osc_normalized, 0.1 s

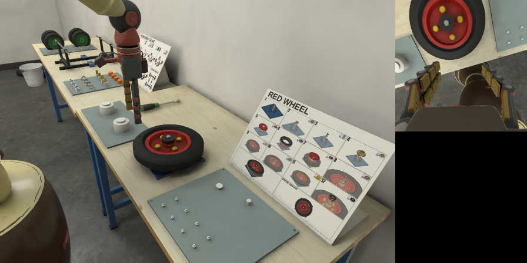R 426 207 219, 1 0 -100, 14 -99 0, 90. Base. Camera 461 -579 612, 18 84 -52, 98 -19 3

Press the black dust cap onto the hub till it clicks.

[0.000, 0.000, 0.000, 0.000, 0.000, 0.000, -0.37, 0.000, 0.000, 0.000]
